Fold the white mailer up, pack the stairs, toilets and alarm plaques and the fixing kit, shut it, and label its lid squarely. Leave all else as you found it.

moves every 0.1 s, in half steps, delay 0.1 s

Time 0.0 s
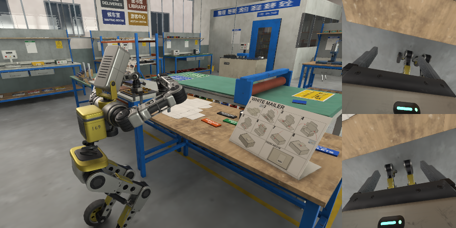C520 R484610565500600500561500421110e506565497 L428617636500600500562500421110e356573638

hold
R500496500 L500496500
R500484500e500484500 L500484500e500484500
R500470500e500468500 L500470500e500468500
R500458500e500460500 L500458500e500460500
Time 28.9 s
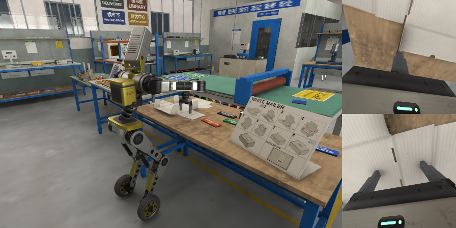C520 R528643647503600503564500423109e546572578 L458627670498600498564500423000e401564713

L556480545498500501500e522486498
L559494548499500502500e532488495
L557508548
L552522544499500502500
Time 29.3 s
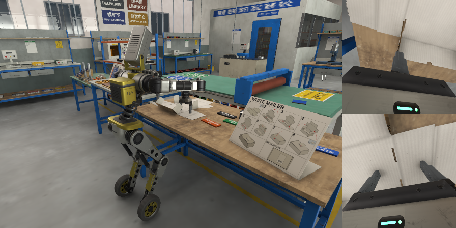C520 R528643647503600503564500423109e546572578 L468621678496600497564500423000e406560712

L546534539499500502500
R501534496500498494500 L535540530499500502500
R503532495506498486500 L522540521
R503532497513498478500e502502491 L511532511499500502500
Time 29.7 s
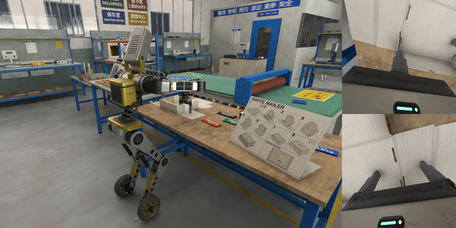C520 R528643647506600505564500423109e546572577 L479625687496600496564500423000e414563711

R505532496517498472500e500504494
R506532498519498470500e502508491
R506532498519498470500
R506532500513498478500 L507506510502500499500
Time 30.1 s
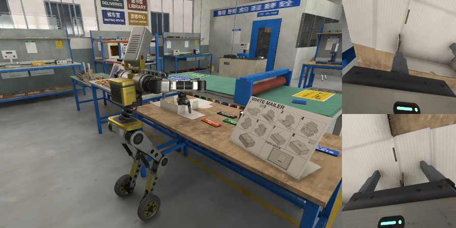C520 R528643647523595519564500423109e547571574 L480625688495600496564500423000e414563711

R506534498504500491500 L523474525506500492500
R505534496 L547458541511500487500
L565472555509500489500
L575494562508500492500
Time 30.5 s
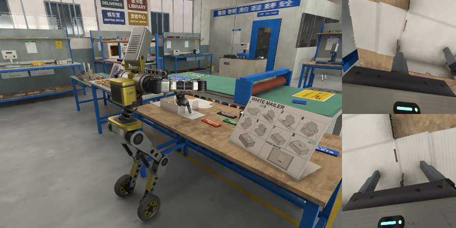C520 R528642647530592526564500423109e547572574 L485620693501600501564500423000e415561711

L578502565508500492500e550500484
L580500563506500492500e550496480
L580502563506500492500
L580504565507500490500
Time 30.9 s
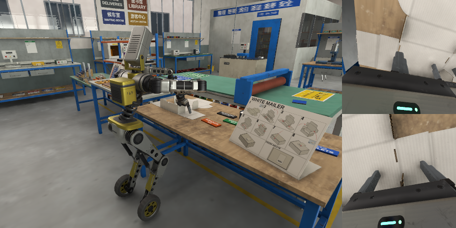C520 R528642647531592526564500423109e547572574 L503618708508600506564500423000e429561706

L580508565509500489500
L570528557509500489500
L556558545509500489500
L538584531
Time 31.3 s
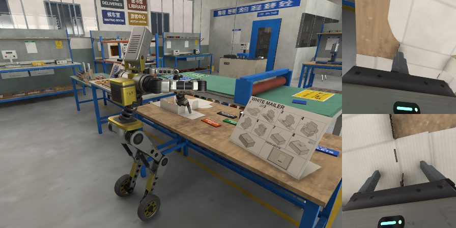C520 R528642647531592525564500423109e547572574 L519622721515598512564499423000e441566699

L521598515501500502500
L510580506497500505500
L504540501
hold
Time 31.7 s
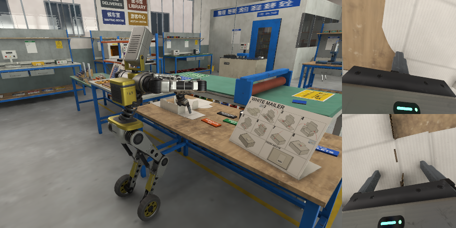C520 R528642647531592525564500423109e547572574 L522639723514598512564500423000e448575693

hold
hold
hold
L502506501
L505508503
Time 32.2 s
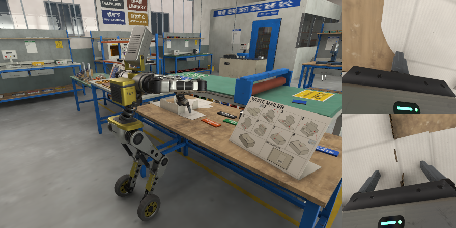C520 R528642647531592525564500423109e547572574 L522639723515598512564500423000e447575693

hold
hold
hold
L501504502499504502500
L501502502497506503500
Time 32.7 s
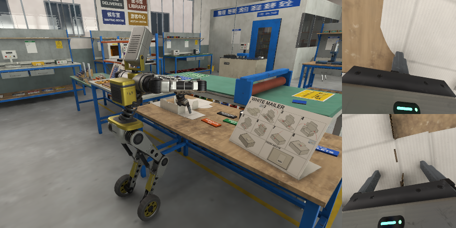C520 R528642647531592526564500423109e547572574 L523639723515598512564500423000e448575692

L497492497
L492480492
L485470490e467472532
L481462484e463468533
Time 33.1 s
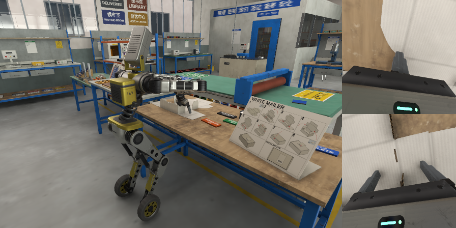C520 R528642647531592525564500423109e547572574 L521636722514598511562500421000e444572696

L476460482e461470532
L473462478e462470529
L465468472
L460472468
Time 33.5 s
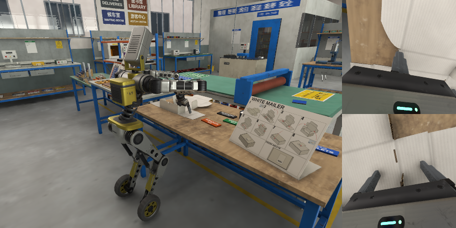C520 R528642647531592526565500424109e547572573 L516626718515598512562500422000e435565703

L452480461
L446490457
L446506457
L449520460
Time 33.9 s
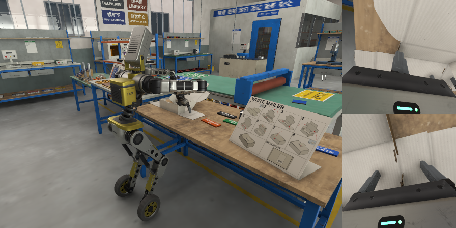C520 R528642647530592526565500424109e547572573 L507621711515598512562500421000e427562707

L452534463
L458544470e474510509
L469546479
R505532495497504497460 L484540488
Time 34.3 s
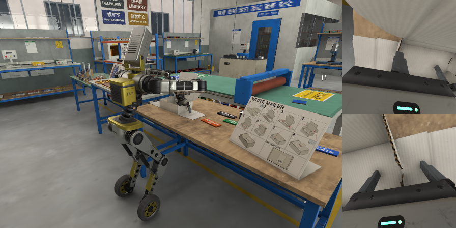C520 R528642647530592526565500424109e547572574 L495625702515598511562500421000e417563710

R504522493497504497460 L492530494
R502514491499504496460
R503512489499502496460
R500512494499500496460
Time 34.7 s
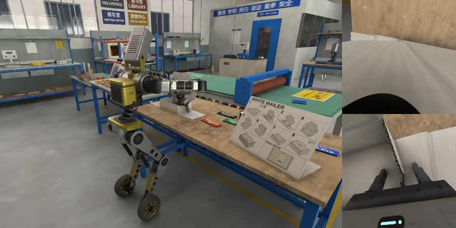C520 R528642647531592525564499423062e547572574 L495625702516598512562499422000e416563711

R499512498501500496469
hold
hold
R497518497 L494514493495500505540
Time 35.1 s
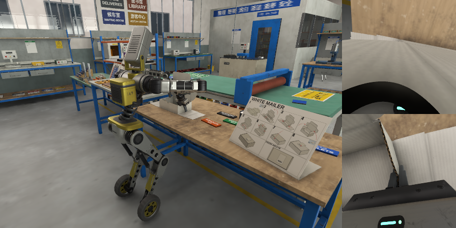C520 R529642646532592525564499423003e547571574 L495625701516598512562500422000e416563711

R497522497 L496504493
L499502496
L498500501
L474478505499498502500
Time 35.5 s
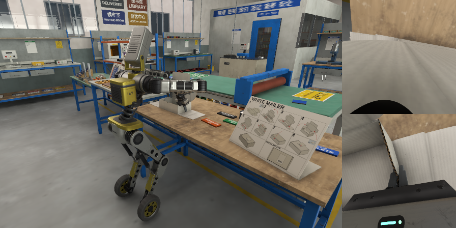C520 R528642647531592526565500424003e547572573 L494625700514598511562500422040e417563710

L447456513497494503496
L428472531492496508500
L420506549487500512500e430498509
L425532560484500509500
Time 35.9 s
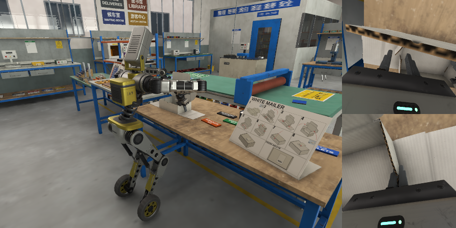C520 R528642647531591526565500424003e547572573 L481619705509599507564499423036e403560713

L433544564485500504500
L439552565485500500500
L445558563487500499500
L459572547489500499500
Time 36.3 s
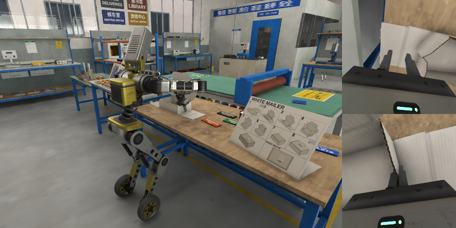C520 R528642647531591526565500424003e547572573 L468627717507600496564492423036e393565713

L475582528494500500500
L491564511498500501500
L503536497
L510514491
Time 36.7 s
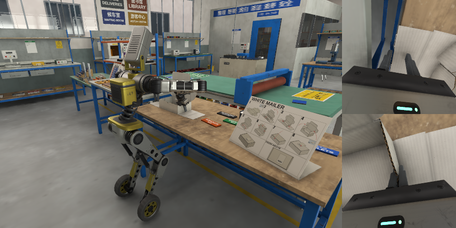C520 R528642647531591526565500424003e547572573 L461643724508599490563488424036e390572713

L510502491500500500500e506496500
L510500491e504490501
L511496489e504492501
L511488489e500494500
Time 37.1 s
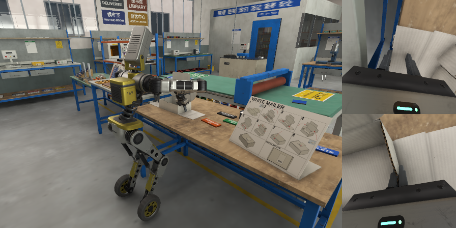C520 R528642647531591526565500424003e547572573 L462644723508599491564488424037e390571713

L511476489e500494500
L514460484493502496500e494492500
L517450479489502491500e492486500
L525444470486502487500
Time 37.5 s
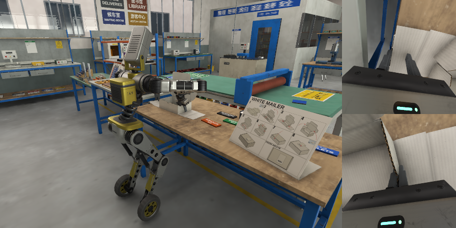C520 R528642647531591526565500424002e547572573 L463637722509599489564486424038e389568713

L526450468484502488480
L505480495488502493500
L476512532495500497471
L460524551
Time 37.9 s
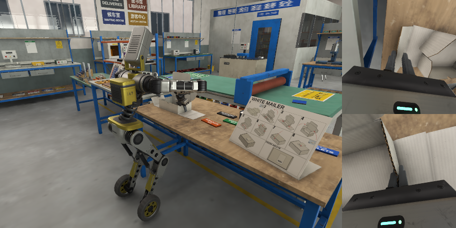C520 R528642647531591526565500424002e547572573 L466630719515597482562477425018e388567713

L457526554
L467538545505500503500
L485552521508500506500
L499540504
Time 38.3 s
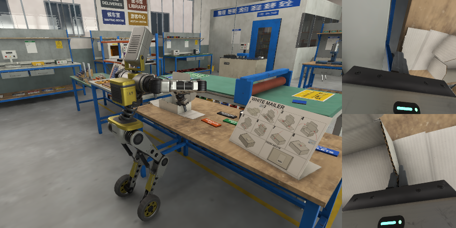C520 R528642647531591526564499424003e547572574 L457638729515597482563477425000e384571712

L502516499
hold
hold
R502502499500500500500
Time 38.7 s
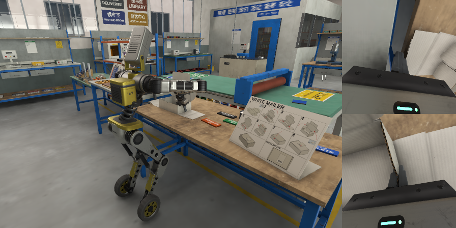C520 R528642647531591526564500424003e547572574 L457641729513598484563479425000e385572712

hold
hold
R498502501
hold
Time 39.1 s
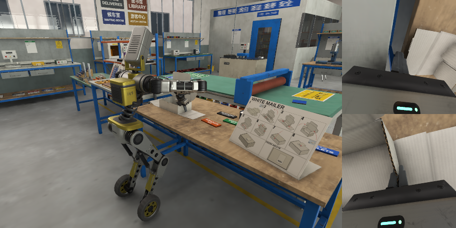C520 R528642647531591526565500424002e547572573 L457641729513598484563479425000e385572712

R498504501 L502504499
R498514499 L503510495
R495520497 L504514493497502497500
L507508490489502491500
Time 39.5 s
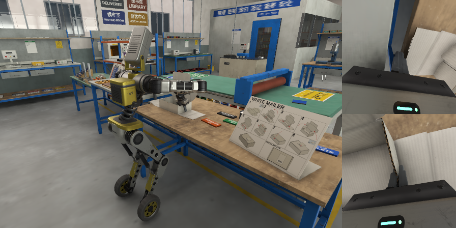C520 R528642647531591526565500424002e547572573 L457642728514598484563479425000e385572712

L511494489481500483500
L513476486474498480500
L516464481473500478500
R496520495 L524464473473500478500
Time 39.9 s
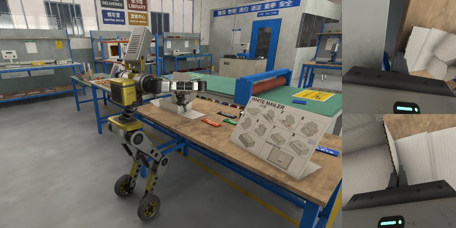C520 R528642647531591526565500424002e547572573 L460638725528590467558457431000e382574711

L528472467479500483500
L528478467489502491500
L527476470
L525464472
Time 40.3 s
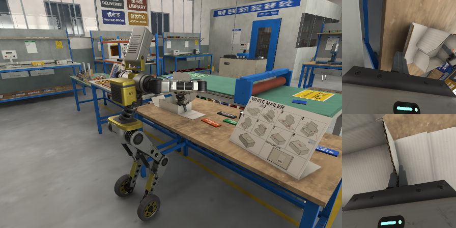C520 R528642647531591526565500424002e547572573 L465633719535584458553445435000e382575711

L527452470
L535438461e509472504
L540436456500500500525
L538452456503500503500
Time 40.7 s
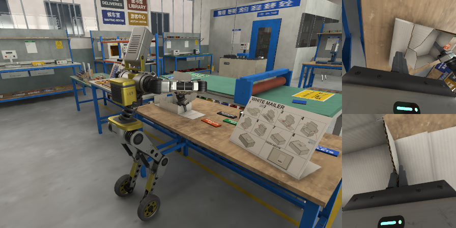C520 R528642647530591527565501424002e547572573 L473619710535584458553446435009e385569712

L534474459506500507540
L533486462508500508530
L533496462510500507532
L533508462510500507500
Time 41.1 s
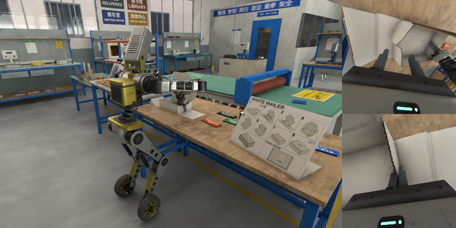C520 R528642647531591526565500424002e547572574 L479615702530588463556452432069e390567713

L532518464508500508500
L533526462505500505500
L532532464502500501493
L525540470498500499500
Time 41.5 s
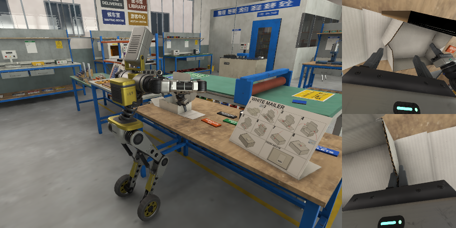C520 R528642647531591526565500424002e547572574 L487621693526591468558459430080e401568713

L519544478500500500473e520508499
L511536489511500509500e532492497
L503528497524498518496e538488496
L504518505529498515500e536484496
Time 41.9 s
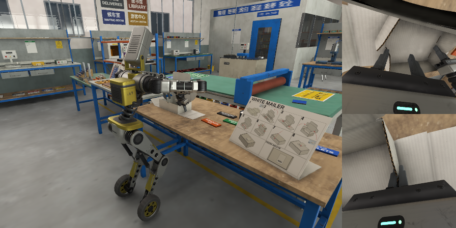C520 R528642647531591526565500424002e547572574 L490628690520595476561468427048e408567712

L504512507531498508496
L503516510532496504500
L505522509531496500500
L509530510530498496500
